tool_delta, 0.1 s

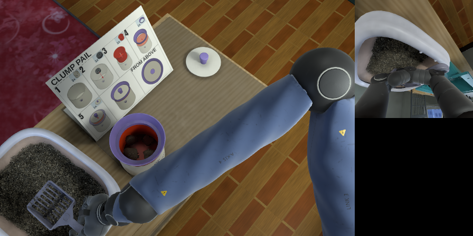R -276 992 107, -57 82 -2, -4 -5 -100, 0, tips 0 -2 164, 15 -28 118, -15 32 178. Base. Camera 1173, 0 92 40, 100 0 0

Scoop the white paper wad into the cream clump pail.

R499502502500500500500t500505498i500501500m500484495 B500500500
